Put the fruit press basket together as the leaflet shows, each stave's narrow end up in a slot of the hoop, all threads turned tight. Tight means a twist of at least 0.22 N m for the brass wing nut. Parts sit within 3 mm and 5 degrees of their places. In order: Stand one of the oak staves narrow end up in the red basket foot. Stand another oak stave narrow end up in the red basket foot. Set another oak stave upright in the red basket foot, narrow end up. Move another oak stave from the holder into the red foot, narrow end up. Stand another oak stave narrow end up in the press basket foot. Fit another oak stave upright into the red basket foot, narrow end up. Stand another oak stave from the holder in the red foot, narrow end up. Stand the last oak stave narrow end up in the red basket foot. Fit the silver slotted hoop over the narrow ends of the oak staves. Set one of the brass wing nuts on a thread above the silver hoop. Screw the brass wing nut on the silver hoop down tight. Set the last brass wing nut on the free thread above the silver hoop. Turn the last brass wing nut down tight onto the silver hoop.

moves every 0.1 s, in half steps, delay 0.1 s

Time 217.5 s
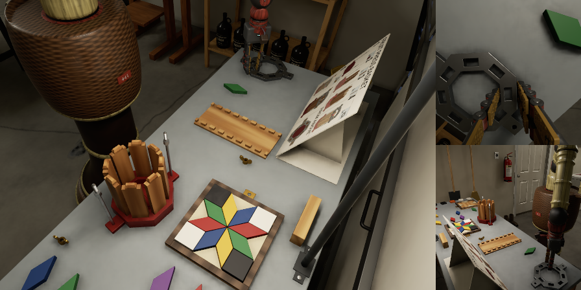C549 R537674506500600500403500476031e485513497

R498496500502500500490
R498498500502500500490
R498498498500500500490
hold
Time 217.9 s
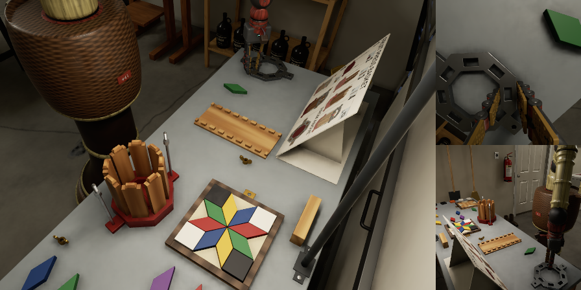C549 R537674506500600500403500476031e485513497

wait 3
R496488500
R496476500
R498456500
R496438496500502498500
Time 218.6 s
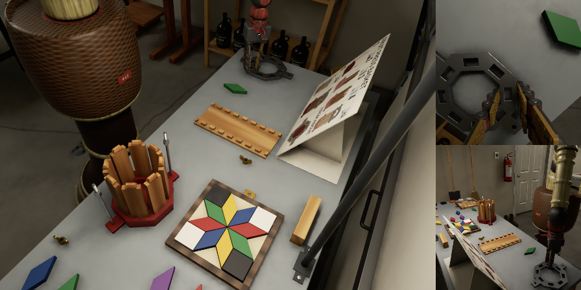C549 R537672505499600500403499476031e483510497

R487426481500508498500
R473428463500514498500
R460432441502522498500
R451438422502528500500
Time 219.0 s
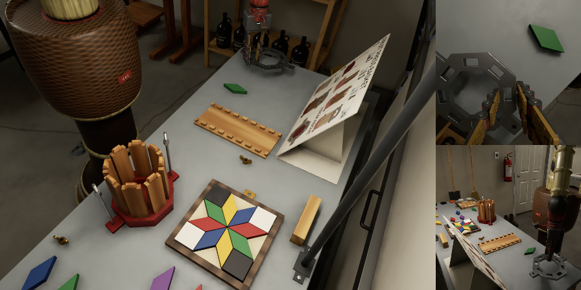C549 R534660502500600500402500481031e478501494

R445440414500532500500
R443440414498534500500
R443438416498534500500
R443438416500534500500
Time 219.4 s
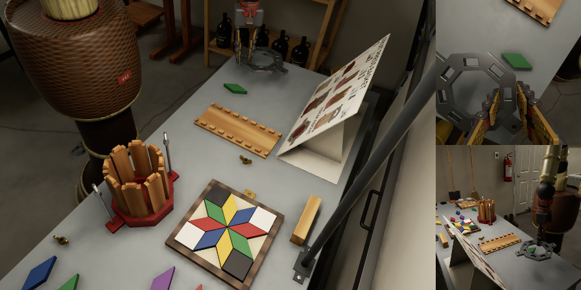C549 R524649485500600501400500503031e469489483

R441440414500534500500
R441440412498534500500
R443440414498534500500
R443440414498534500500
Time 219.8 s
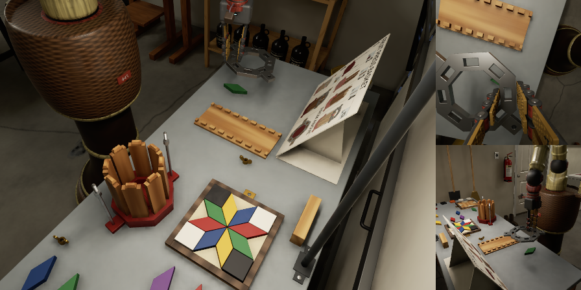C549 R513637467500600501404500528031e457478473

R443444412498532502500
R441448412498532500500
R441454410498534500500
R439460408498534500500
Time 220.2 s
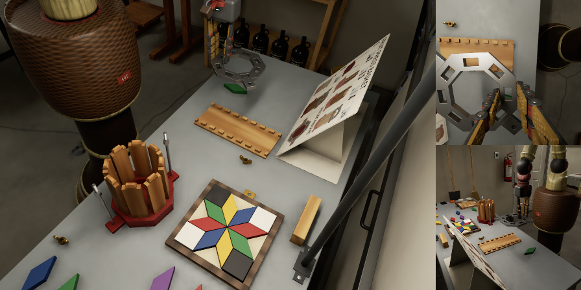C549 R500625447500600501415500552031e441468463

R439468408498534500500
R439474406498534500500
R437482404498534500500
R438488402498532500500
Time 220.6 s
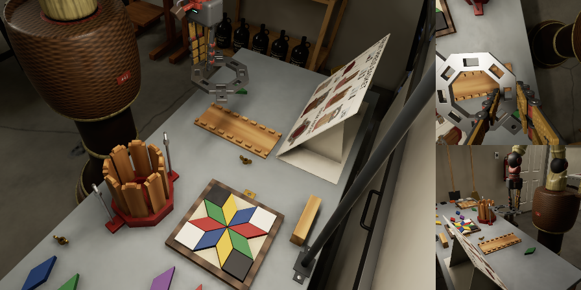C549 R488620428500600501430499572031e432465455

R436494402498532502500
R436496402498534502500
R434500402498534500500
R434502400496534500500
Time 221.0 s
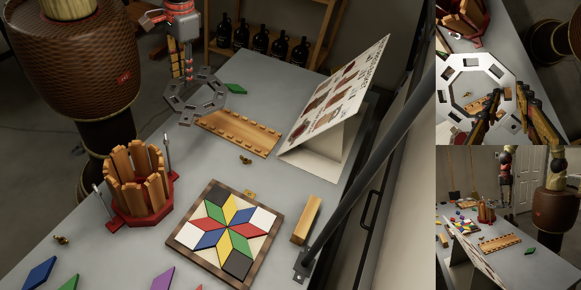C549 R477619411500600502447498585031e428465448

R436502400496534500500
R436500402496534500500
R437500404496532500500
R441500408496530502500
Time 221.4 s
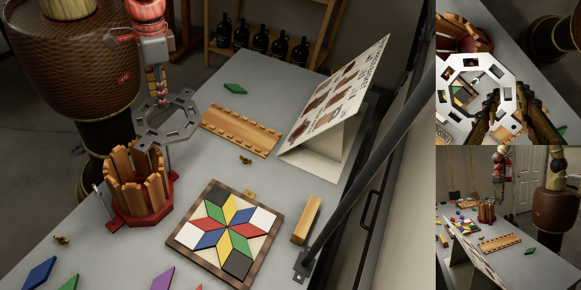C549 R462621388501600502472499596031e421468435

R449500420498526502500
R460498437498522502500
R472498457496516500500
R483496475496508500500
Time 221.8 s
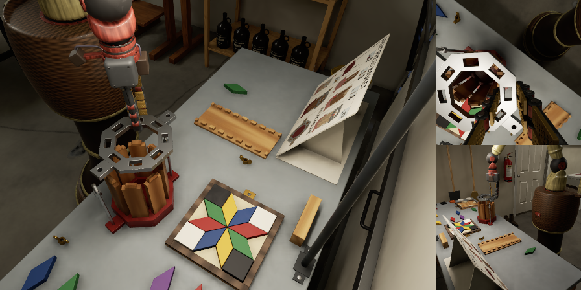C549 R453621373500600502488498599031e418470429

hold
R498494500
hold
R500496500496502500500
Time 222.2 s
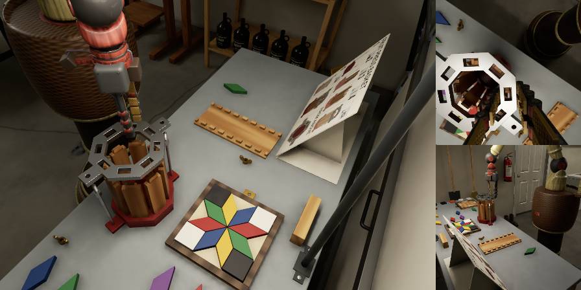C549 R451622370500600501492499600031e417471427

hold
R500494502498500500500
hold
hold
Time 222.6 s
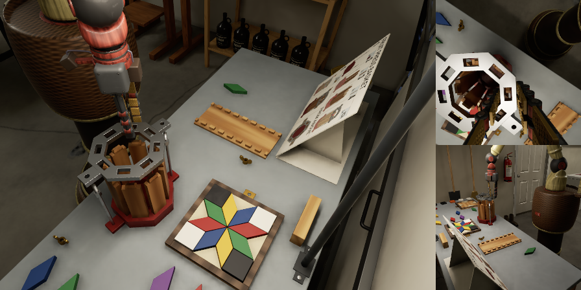C549 R451622370500600501492499600031e417471427

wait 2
R500494506
hold
R500494506
hold
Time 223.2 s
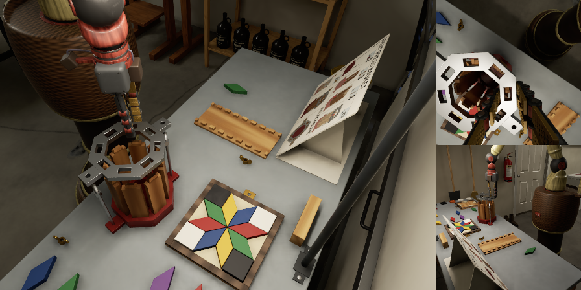C549 R451622370500600501492499600031e417471428

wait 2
R500496502
R500500502
R502504502496500500500
R502508502
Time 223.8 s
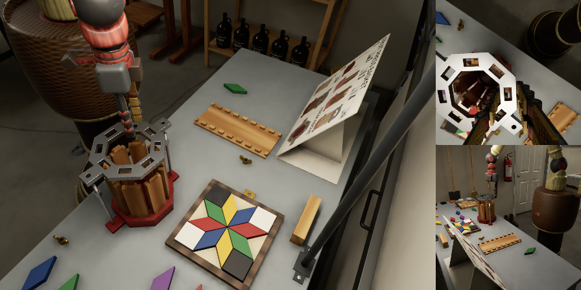C549 R451622370500600501492499600031e417471427

R502510502
R500514502
R500516502
R498516502
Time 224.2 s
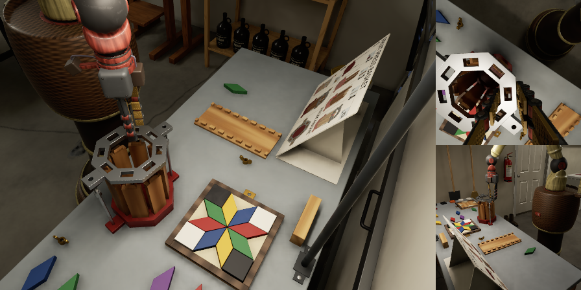C549 R452626370500600500492500600031e419473425

R500516502
R500516502
R500516502
R500514502496500500500
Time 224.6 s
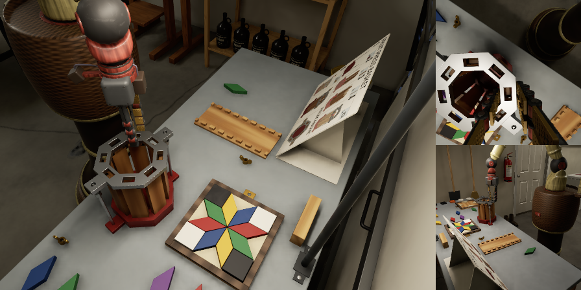C549 R452631370500600500492500600031e421476422

R498510502
R498504504
Re511502486
hold
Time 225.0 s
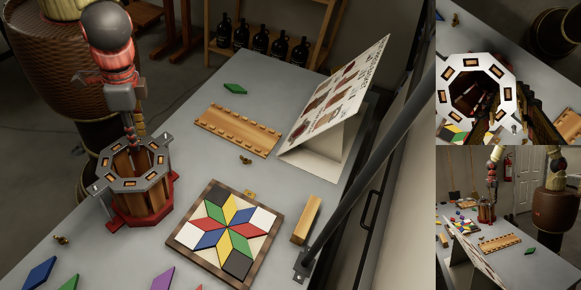C549 R452633370500600499492501600031e421477421

hold
hold
R500496504500500500512
hold
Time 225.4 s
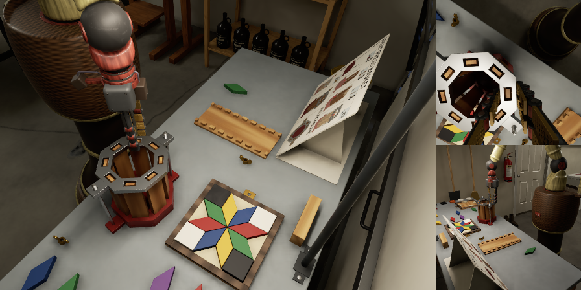C549 R452634370500600499492500600031e421477421

hold
hold
hold
hold
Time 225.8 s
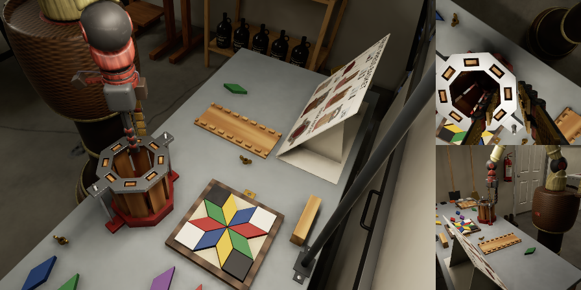C549 R452633370500600499492501600043e421477421

hold
R498490502
R498478502
R500460504
R504448506
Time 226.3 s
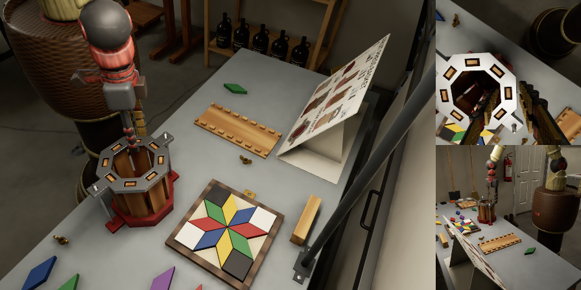C549 R452631370500600499492501600043e420475423

R520446509500504500500
R540456511500508500500
R571476519500516500500
R597492526502520500500
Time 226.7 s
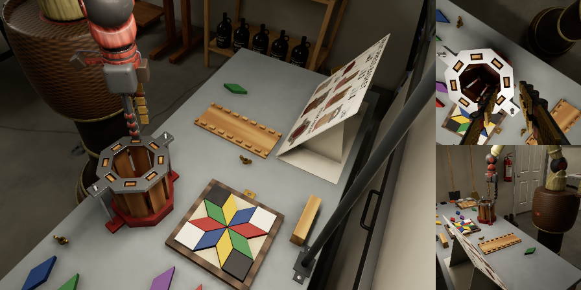C549 R457622371500600499496501600043e422471429

R609506528502524500500
R607516530500524498487
R603528528500526498500
R597538528500526498500
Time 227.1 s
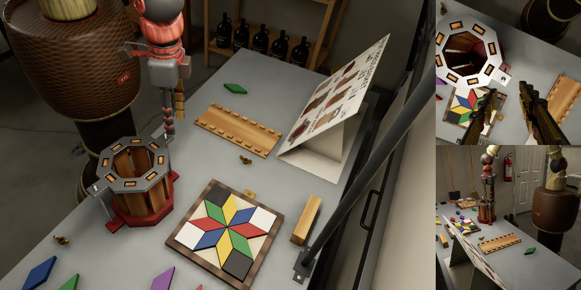C549 R480624377499600499513501599043e434477430

R593552525500526498500
R589562523500524498500
R585574521500524498500
R581582521500526498500
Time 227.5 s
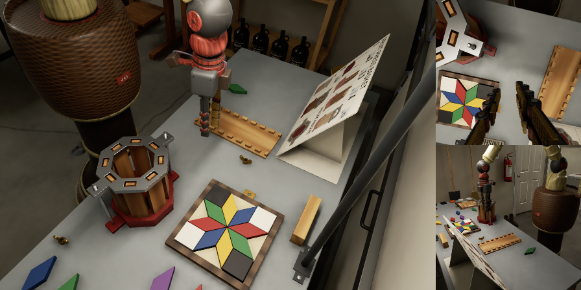C549 R497634381499600500529501596030e445485428

R577588521500526496500
R573586521500524496500
R563576518500522498500
R552562514500518498500
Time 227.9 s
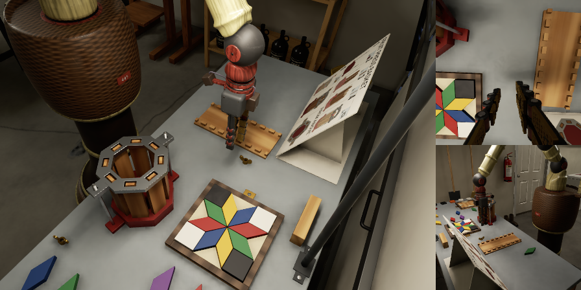C549 R514652386499600500546501589030e460501426

R536542509500512496500
R518524505500508496500
R506510502
hold
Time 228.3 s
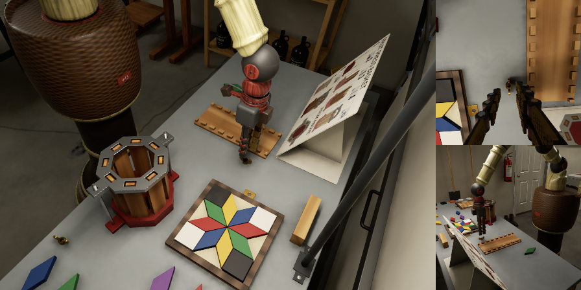C549 R523662388499600500555500584030e467511426

hold
hold
hold
hold
R496496496
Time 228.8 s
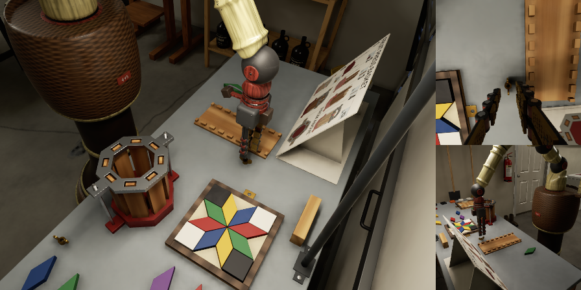C549 R523662388500600500555500584030e467511426

R494496496
hold
hold
hold
R498502500
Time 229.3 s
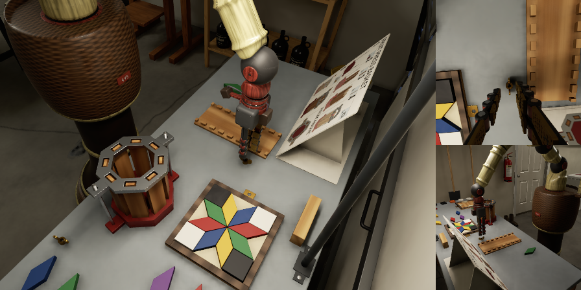C549 R523662388500600500555500584030e467511426

R500508500
R500518502498498500500
R500524502
R498530502
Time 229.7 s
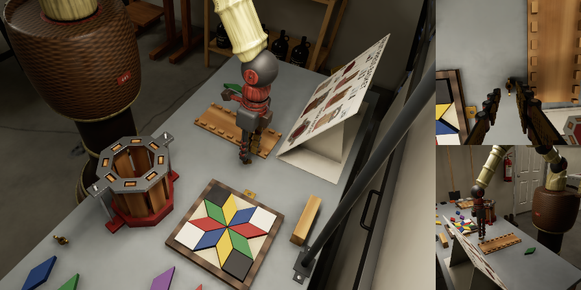C549 R523665388500600500554500584030e467513425

R498530500
R498528500500498500500
R498524500
R498516500500500500500
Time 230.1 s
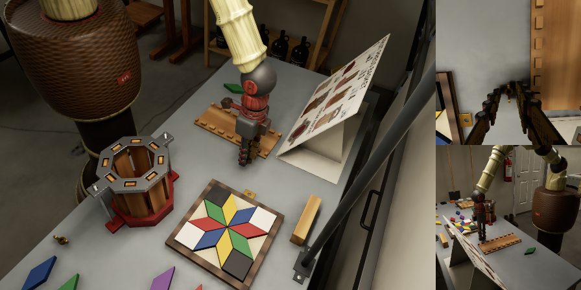C549 R523673388500600500553501585030e470519424

R496510502
hold
R498500500
R498500500500500500470
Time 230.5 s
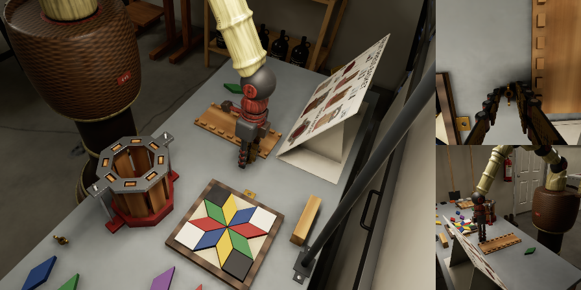C549 R523674388499600500554501584030e470520424

hold
hold
hold
hold
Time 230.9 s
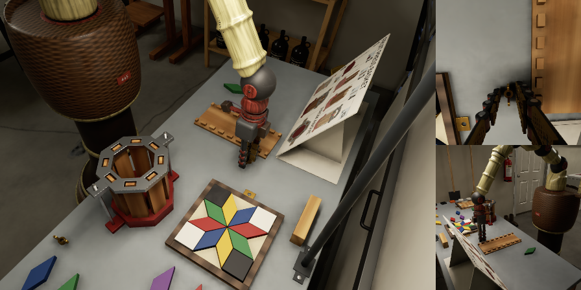C549 R523674388500600500554500584024e470521424

hold
hold
hold
hold
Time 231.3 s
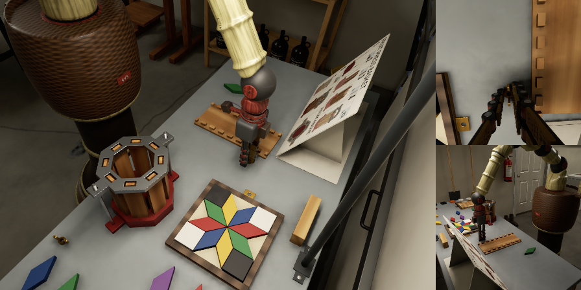C549 R523675388499600500554500584015e470521424

hold
R498488500
R498476500
R498456500
R494442500500496500500
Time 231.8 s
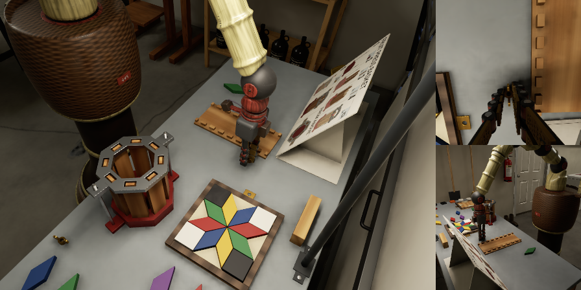C549 R523673388499600500554501584015e470519424

R486428497500480500500
R474424495500462500500
R462420491500442500500
R452418488502424502500
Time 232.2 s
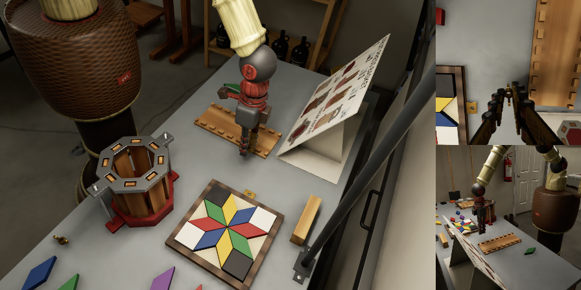C549 R521660388500600499542501591015e465508426

R448416486502414502500
R446416486502412502500
R446416486500412502500
R446418486500412502500
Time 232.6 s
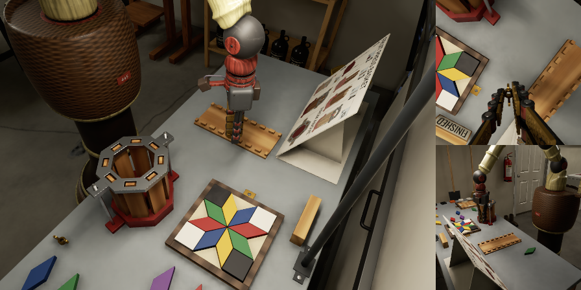C549 R510641384500600500477500597015e452491429

R442424488500412502500
R440432486502412500500
R436444486502412500500
R433456484500414502500
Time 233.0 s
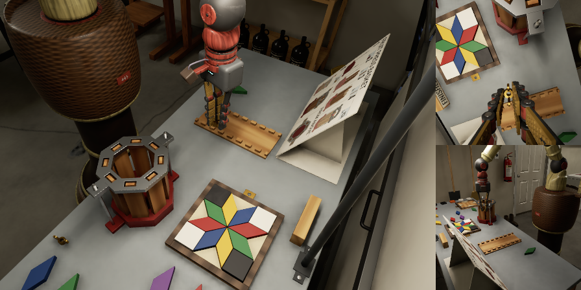C549 R500628382500600500429500571015e444483431

R427470481500416502500
R425482481500416500500
R421494481500418500500
R421502481500424500500
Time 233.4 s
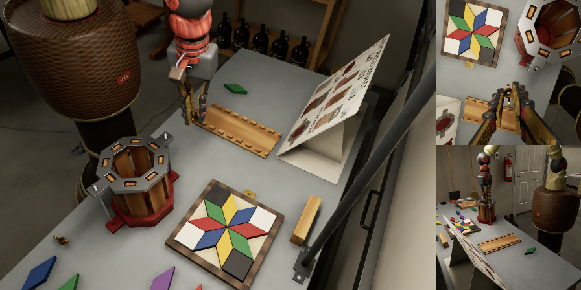C549 R483621377500600501401500510015e432476431

R431504483500434502500
R444504488500448502500
R464502493498464500500
R478500497498478500500
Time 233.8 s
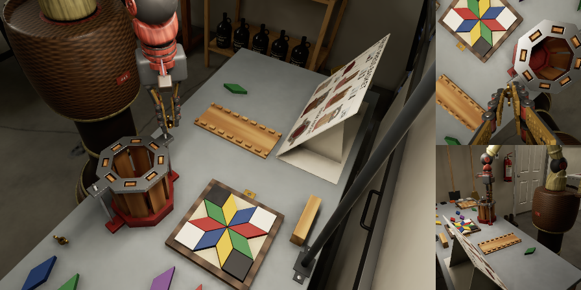C549 R471622374500600501405500470015e427475429

R490498502
R496496502500496502500
hold
R500496502
